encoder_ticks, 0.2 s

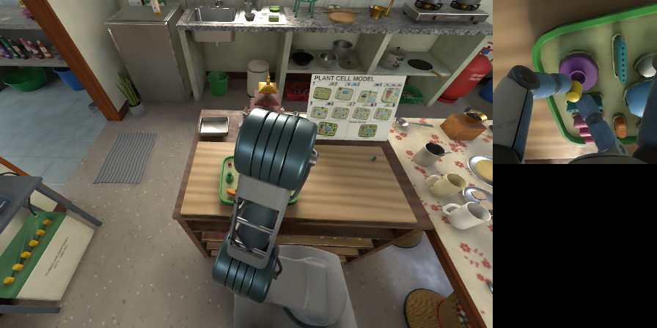R joints -77 99 16 120 4 39 -57, 418 11 92, 6 -8 -99, 84 54 0, 14, tips 0 -18 157, 112 0 148, 0 15 157, -116 0 145. Torso joints 538. Base. Camera 13 163 742, 60 0 -80, 0 -100 0
1178,3169,2229,3413,2095,2495,1397,14,0,-18,157,112,0,148,0,15,157,-116,0,145,538,0,0,2048

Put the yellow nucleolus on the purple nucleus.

1174,3168,2232,3419,2093,2490,1403,0,0,-16,156,112,0,148,0,11,155,-116,0,145,538,0,0,2048
